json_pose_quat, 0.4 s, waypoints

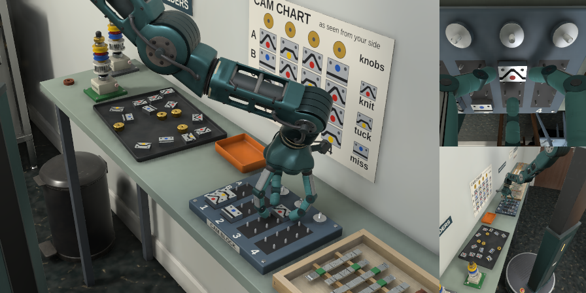R 501 -33 47, -15 -12 -98, 15 -98 10, 48, tips 0 -33 152, 28 16 152, -27 16 152. Base. Camera 462 -976 729, -7 86 -50, 100 7 -1
{"arm": {"position": [0.501, -0.033, 0.047], "rotation": [0.056, 0.993, 0.072, -0.079], "gripper": 0.048, "thumb": [0.000, -0.033, 0.152], "index": [0.028, 0.016, 0.152], "middle": [-0.027, 0.016, 0.152]}, "base": [0.000, 0.000, 0.000]}

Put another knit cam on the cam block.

{"arm": {"position": [0.495, -0.019, 0.072], "rotation": [0.053, 0.993, 0.073, -0.077], "gripper": 0.045, "thumb": [0.000, -0.031, 0.152], "index": [0.026, 0.015, 0.152], "middle": [-0.025, 0.015, 0.152]}, "base": [-0.001, 0.000, -0.001]}
